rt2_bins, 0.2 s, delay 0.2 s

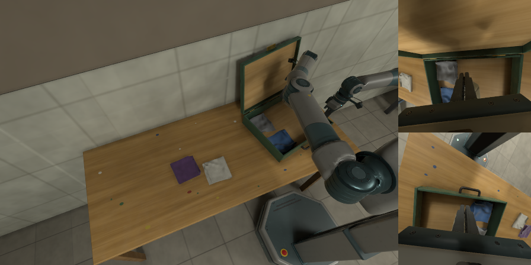R 444 -118 166, -8 30 -95, -26 91 31, 4. L 702 -44 166, -3 32 -95, 27 -91 -31, 4. Base. Camera 20 722 1168, 52 -16 -84, -35 -94 -4

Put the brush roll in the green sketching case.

0 128 127 111 128 128 128 245 128 127 111 128 125 127 245 128 128 128
